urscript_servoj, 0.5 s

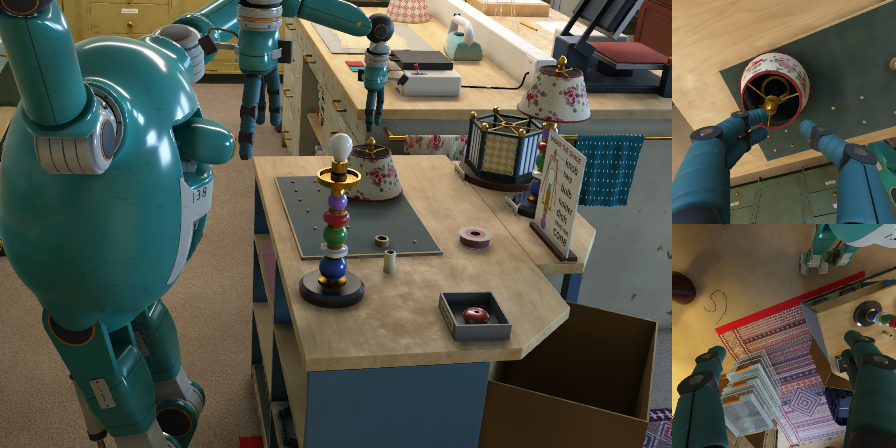R joints 12 147 14 103 -31 90 113, 308 -315 1248, 0 0 -100, 0 100 0, 126, tips 0 -75 146, 12 74 147, -12 74 147. L joints 94 95 -108 68 -65 74 -108, 405 629 970, 0 0 -100, -7 -100 0, 35, tips 0 27 146, 12 -26 147, -12 -26 146. Torso joints 485. Base. Camera 542 -1457 1651, -9 90 -42, 99 13 6
servoj([0.2134, 2.5571, 0.2455, 1.8025, -0.5459, 1.5786, 1.9636]) # right
rq_move(0) # right
set_thumb([0.000, -0.075, 0.146]) # right
set_index([0.012, 0.074, 0.147]) # right
set_middle([-0.012, 0.074, 0.147]) # right
servoj([1.6480, 1.6614, -1.8922, 1.1929, -1.1308, 1.2914, -1.8883]) # left
rq_move(183) # left
set_thumb([0.000, 0.027, 0.146]) # left
set_index([0.012, -0.026, 0.147]) # left
set_middle([-0.012, -0.026, 0.146]) # left
set_torso([0.485])
set_base([0.000, 0.000, 0.0000])

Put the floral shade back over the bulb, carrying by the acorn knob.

servoj([0.2117, 2.5577, 0.2461, 1.8020, -0.5455, 1.5786, 1.9633]) # right
servoj([1.5744, 1.6134, -1.8922, 1.0853, -1.0866, 1.2599, -1.9707]) # left
set_middle([-0.012, -0.026, 0.147]) # left
set_base([0.000, 0.000, 0.0001])
